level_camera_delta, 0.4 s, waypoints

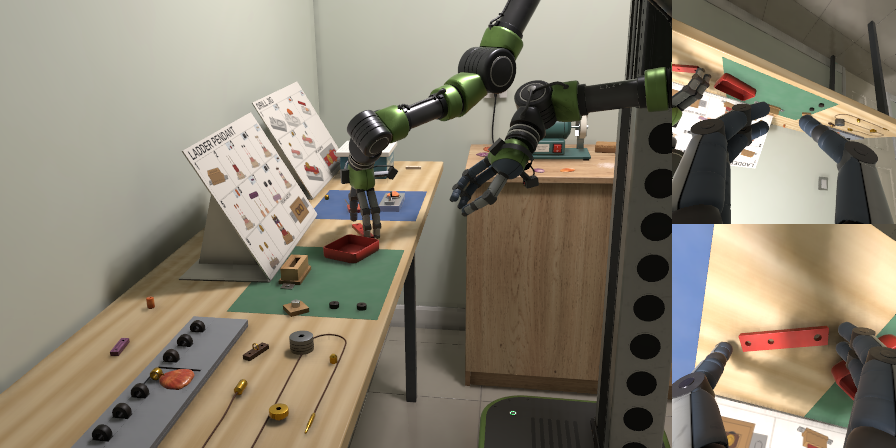R 36 518 1551, 0 100 0, 28 0 -96, 115, tips 0 -67 146, 12 65 147, -12 65 147. L 225 399 1288, -71 71 -2, 13 10 -99, 32, tips 0 25 145, 12 -24 147, -12 -24 146. Base. Camera 542, -2 32 95, 100 5 0

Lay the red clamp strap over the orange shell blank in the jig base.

R500507500500500500501t500500500i500500500m500500500 L500500500500500500501t500500500i500500500m500500500 B500500500
